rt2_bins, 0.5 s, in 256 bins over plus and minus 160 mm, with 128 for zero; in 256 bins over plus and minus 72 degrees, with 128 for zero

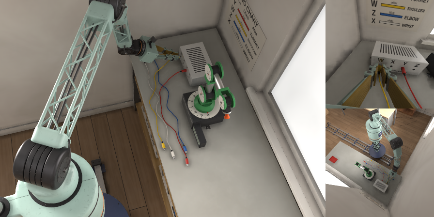R 710 -699 60, 0 -83 -56, -100 0 0, 13. Base. Camera -437 -209 1718, 44 -17 -88, -28 -96 5

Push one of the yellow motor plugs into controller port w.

0 128 117 128 128 128 128 255 128 128 128
